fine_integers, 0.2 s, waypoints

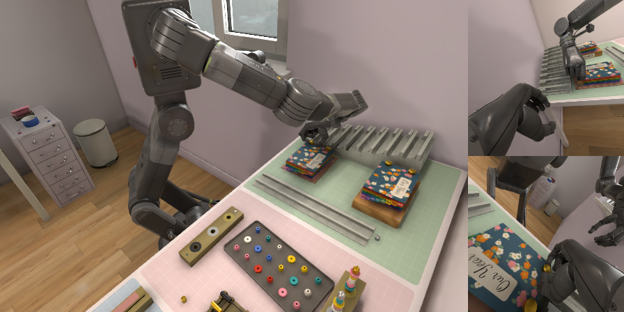R 451 -173 38, -4 4 -100, -61 79 5, 7, tips 17 31 106, 18 62 107, 7 43 71, -10 40 63, -21 39 57. L 433 56 112, -6 -37 -93, -80 58 -18, 31, tips 15 -24 124, 21 -70 125, 4 -69 125, -12 -70 122, -28 -72 109. Base. Camera -50 -902 644, 20 77 -60, 95 -30 -7
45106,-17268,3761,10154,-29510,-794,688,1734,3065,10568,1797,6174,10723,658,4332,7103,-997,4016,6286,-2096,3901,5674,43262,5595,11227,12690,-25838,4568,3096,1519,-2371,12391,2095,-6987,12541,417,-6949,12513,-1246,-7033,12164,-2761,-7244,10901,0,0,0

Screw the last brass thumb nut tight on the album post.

45219,-17308,3710,1843,-31356,-772,0,1752,3679,10365,1894,5381,10425,660,4337,6600,-996,4020,5930,-2026,3995,5465,43216,5556,11257,12738,-25789,4528,3099,1519,-2370,12387,2092,-7028,12513,416,-6989,12537,-1247,-7078,12162,-2755,-7265,10917,-40,65,0
